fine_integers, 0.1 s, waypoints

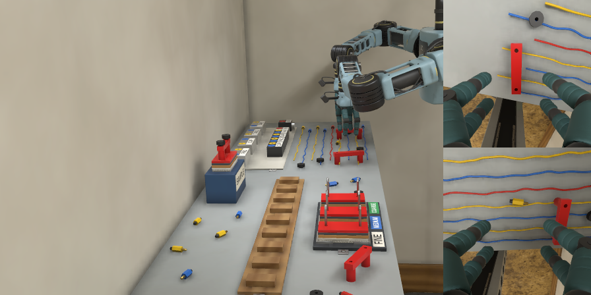R 384 -226 132, 0 0 -100, -4 -100 0, 61, tips 19 -38 131, 19 39 131, -19 38 131, -19 -39 131. L 369 42 121, 0 0 -100, 23 -97 0, 59, tips 19 37 131, 19 -38 131, -19 -38 131, -19 38 131. Base. Camera 381 2170 596, 19 -95 -24, -98 -18 -6
38438,-22637,13247,-31407,665,-52,6074,1855,-3835,13064,1857,3859,13106,-1857,3829,13089,-1857,-3856,13098,36897,4226,12072,31207,3590,44,5884,1856,3727,13082,1857,-3776,13087,-1857,-3811,13107,-1857,3776,13086,0,0,0

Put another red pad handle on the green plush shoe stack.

38418,-22646,13246,-31415,663,-55,6073,1855,-3855,13065,1857,3806,13098,-1857,3775,13080,-1857,-3891,13099,36801,4440,4963,31224,3456,7,3140,1856,2527,12986,1857,-2460,12996,-1857,-2505,13017,-1857,2449,12996,-55,-31,0
